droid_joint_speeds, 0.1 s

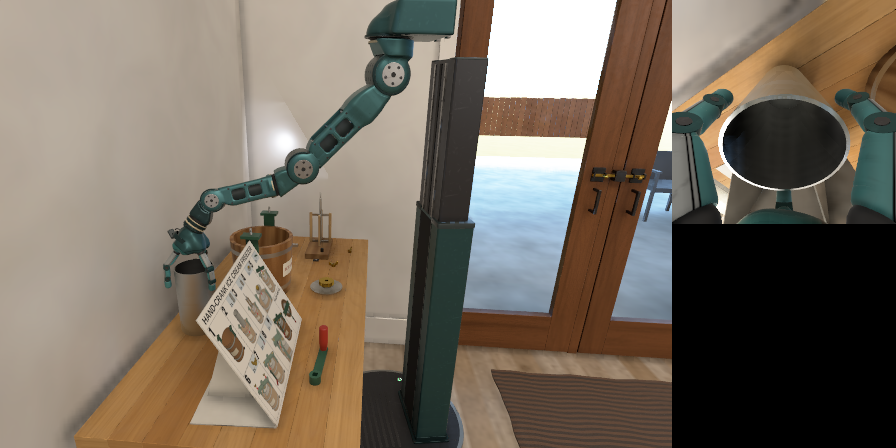R joints -6 38 39 14 -39 159, 631 79 161, 0 0 -100, -94 -34 0, 129, tips 0 -73 153, 63 36 152, -63 36 152. Torso joints 813. Base. Camera 314 1166 710, -8 -94 -33, -100 8 1

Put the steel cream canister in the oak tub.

[0.00, 0.00, 0.00, 0.00, 0.00, 0.00, 0.26, 0.000, 0.046, 0.000, -0.043, -0.022, 0.000, 0.043, -0.022, 0.000, 0.000, 0.000, 0.000, 0.00]
